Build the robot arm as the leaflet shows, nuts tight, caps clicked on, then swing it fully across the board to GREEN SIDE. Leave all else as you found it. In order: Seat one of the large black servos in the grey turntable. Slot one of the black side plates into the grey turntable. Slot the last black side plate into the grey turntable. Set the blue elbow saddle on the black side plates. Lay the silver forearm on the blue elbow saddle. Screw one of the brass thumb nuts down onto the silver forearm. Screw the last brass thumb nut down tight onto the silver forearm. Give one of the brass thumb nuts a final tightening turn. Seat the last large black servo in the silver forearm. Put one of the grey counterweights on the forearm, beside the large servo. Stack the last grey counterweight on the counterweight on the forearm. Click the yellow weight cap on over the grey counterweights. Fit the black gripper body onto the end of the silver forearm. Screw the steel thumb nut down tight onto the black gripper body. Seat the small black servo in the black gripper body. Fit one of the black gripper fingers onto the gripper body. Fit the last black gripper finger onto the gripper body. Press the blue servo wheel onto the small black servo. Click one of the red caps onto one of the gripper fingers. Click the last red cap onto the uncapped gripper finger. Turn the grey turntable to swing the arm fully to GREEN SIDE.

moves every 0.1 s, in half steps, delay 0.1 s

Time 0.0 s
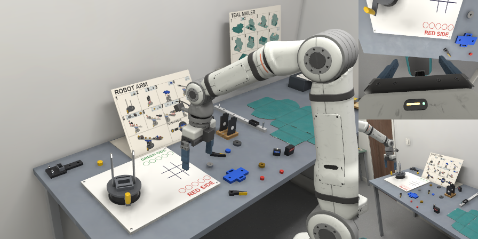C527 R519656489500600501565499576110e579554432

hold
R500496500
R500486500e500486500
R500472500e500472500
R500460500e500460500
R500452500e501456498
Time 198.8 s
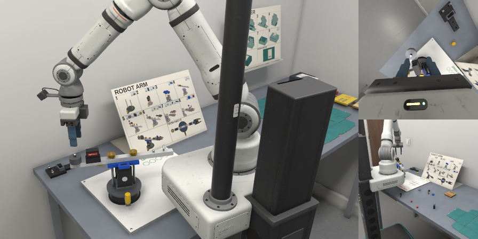C527 R422647503498600501500499600045e494530492

R510524616500496500500
R511528614
R509530613500496500500
R508540610
R508554603501496498500
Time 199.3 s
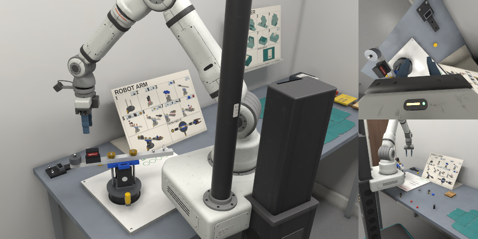C527 R425654534499600500496500600045e491534506

R507570589
R507586574502498501500
R505598557502498501500
R503608537500496500500
R501608517
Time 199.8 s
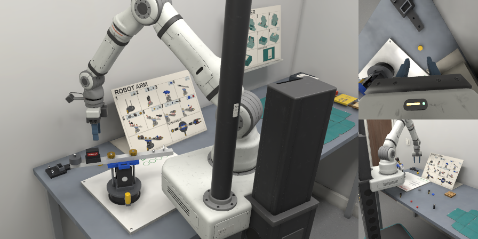C527 R427676554499600500494500600045e483546522

R500600507
R502580501
R501556498
R500532500
R500512500
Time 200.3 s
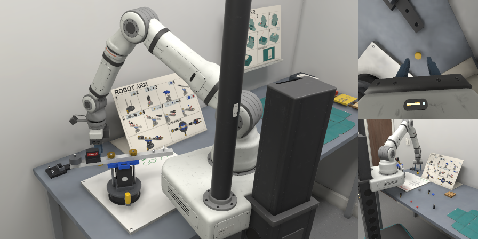C527 R427697556499600500493500600045e474562529

hold
hold
hold
hold
R501516498502498501491
R501534498
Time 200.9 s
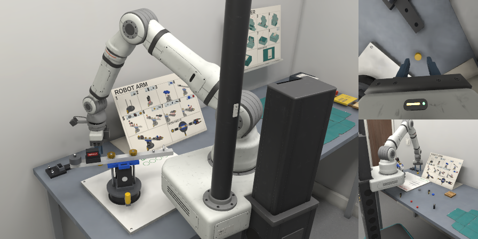C527 R427698556499600500493500600045e473563529

R499538497
R500530500
R500516500
hold
hold
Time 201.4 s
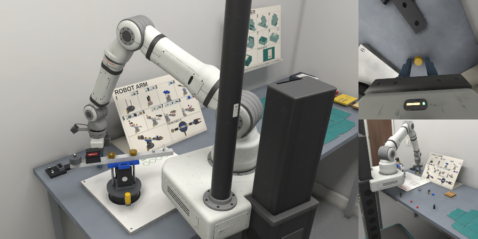C527 R427706556499600501492499600036e470568530

hold
R500498500500500500464
hold
hold
hold
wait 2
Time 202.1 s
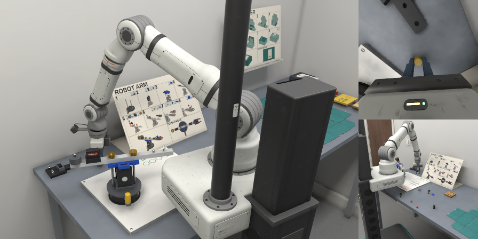C527 R427706556499600501492499600021e470568530

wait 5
R500498500
R500486500
R500470500
R501444498
R501416494
R499392483501502498500
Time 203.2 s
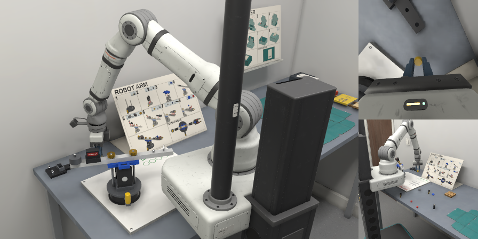C527 R427697555499600501492499600021e473563529

R498384468
R496388449500502500500
R494400429498504499500
R493414411498504499500
R491428399500504500500
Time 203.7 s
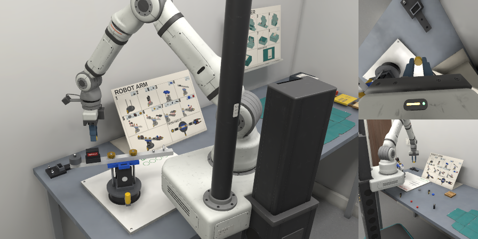C527 R426669543499600501495499600021e483544517

R492438390500504500500
R491442387
R491446387498504499500
R491446387
R491460392500502500500
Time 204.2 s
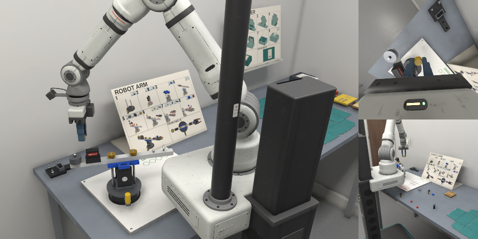C527 R423652513499600502498498600021e491532499

R492484402500502500500
R494510429
R496528467
R500528493
R500514500
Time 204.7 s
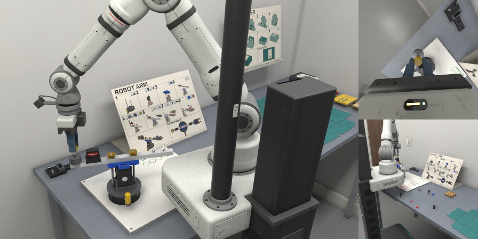C527 R422652495499600502499498600021e492531489

R500502500
hold
hold
hold
R500500500
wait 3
R500502500
R500506500499500502500
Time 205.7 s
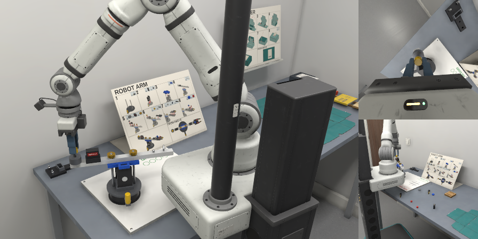C527 R421653495499600502499498600021e491532489

R500512500
R500514500
R500516500
R500516500
R500514500
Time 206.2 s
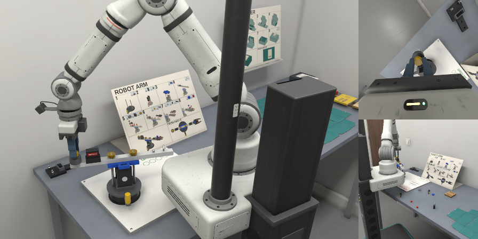C527 R421657495498600501499499600021e489533490

R500512500
R500516500
R500518500
R500520500
hold
